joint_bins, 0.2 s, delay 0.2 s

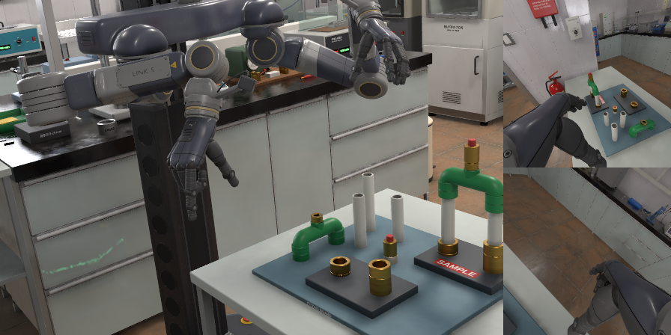R joints 73 97 -80 105 71 -105 119, 441 -395 219, 15 16 -97, 5 -99 -16, 72, tips 15 -12 123, 15 105 124, 6 44 75, -10 40 68, -21 39 61. L joints 36 71 -38 109 68 -98 47, 473 98 326, -1 -43 -90, -97 21 -9, 96, tips 15 12 123, 21 -106 124, 4 -106 125, -13 -107 122, -28 -104 102. Torso joints 525. Base. Camera 1196 -1114 629, -64 70 -33, 76 65 -10

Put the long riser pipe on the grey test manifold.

126 136 123 137 134 141 136 117 128 134 128 128 124 128 128 128 128 128 128 128 128 128 128 128 128 128 128 128 128 128 255 128 128 128 128 128 128 128 128 128 128 128 128 128 128 128 128 128 128 128
